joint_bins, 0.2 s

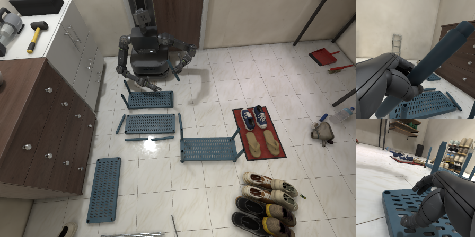R joints 31 22 -63 93 69 -28 -3, 430 111 106, -15 59 -79, 64 67 37, 55, tips 12 6 104, 20 73 106, 5 73 105, -8 34 56, -18 33 50. L joints -1 65 17 117 106 -40 24, 488 282 420, 24 -83 -50, -93 -6 -36, 0, tips 12 -32 103, 20 -46 104, 5 -42 103, -8 -36 47, -18 -35 42. Torso joints 13. Base. Camera 1633 356 1559, -49 -2 -87, 1 100 -3

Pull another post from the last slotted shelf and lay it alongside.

117 137 135 139 138 136 135 173 128 128 128 128 128 128 128 128 128 128 128 128 128 128 128 178 140 86 107 127 120 108 0 128 128 128 128 128 128 128 127 128 128 128 128 128 128 128 128 128 128 128
